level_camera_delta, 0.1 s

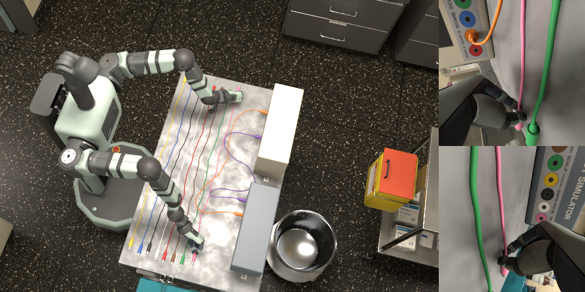R -54 2015 349, -11 71 -69, 99 -1 -17, 0, tips 13 32 105, 13 48 106, 6 37 59, -9 34 53. L 135 2015 1102, 17 71 69, -97 0 24, 0, tips 12 -30 105, 14 -46 106, 6 -37 59, -8 -34 53. Base. Camera 2026, 2 92 38, 100 -2 0

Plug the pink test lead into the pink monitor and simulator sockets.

R501490500499495502501t501505499i501495498m500500500r500500500 L500488495500504500501t501494498i500503499m500500500r500500501 B500500500
